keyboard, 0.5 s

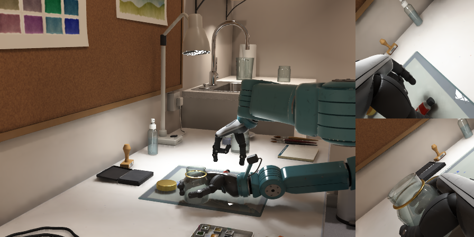R 29 387 1042, -85 21 -48, -49 0 87, 34, tips 14 21 123, 21 73 124, 3 68 124. L 161 366 1268, 0 100 0, 90 0 -43, 48, tips 15 -3 125, 15 -88 126, 6 -44 74. Camera 424, 0 18 98, 100 -1 0

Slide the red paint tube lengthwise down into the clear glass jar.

R> x15 L> a1 f27 x26 thumb 0 -16 0 index 0 12 0
